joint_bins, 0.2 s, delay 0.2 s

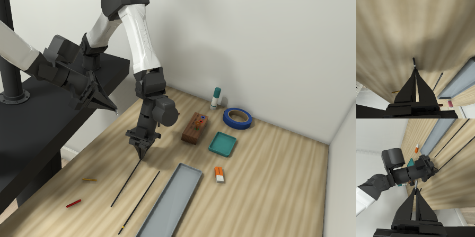R joints 72 -5 146 -13 123 -70, 289 -15 191, 73 46 -52, -41 -32 -86, 5. L joints 38 40 101 25 71 -52, 382 18 14, -2 -41 -91, 100 -4 0, 3. Camera 590 -714 730, -13 80 -59, 95 27 16

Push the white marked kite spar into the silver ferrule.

128 133 127 123 128 127 0 127 121 115 148 126 136 0
